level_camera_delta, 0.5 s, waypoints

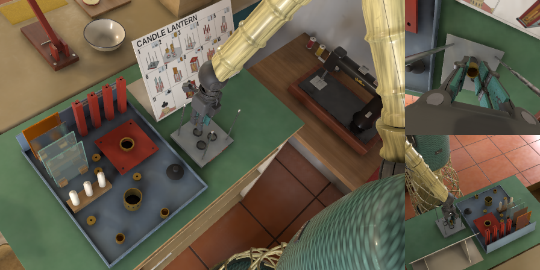R 157 966 643, 0 100 0, 71 0 70, 22. Base. Camera 1056, 14 85 51, 99 -17 0

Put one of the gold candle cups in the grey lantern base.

R500527500500500500494 B500500500
